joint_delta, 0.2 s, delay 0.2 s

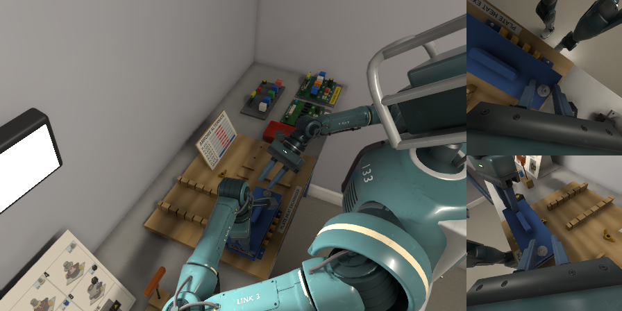R joints 36 52 -58 119 -100 46 -30, 391 -65 135, 17 76 -63, 98 -21 1, 29. L joints 57 42 -75 118 -104 91 -75, 335 119 102, -15 -11 -98, -53 85 -1, 33. Torso joints 505. Base. Camera 69 565 946, 41 -57 -71, -80 -60 2

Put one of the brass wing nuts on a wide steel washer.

R645374448341456695526499 L517539552518567502523506 B500500500
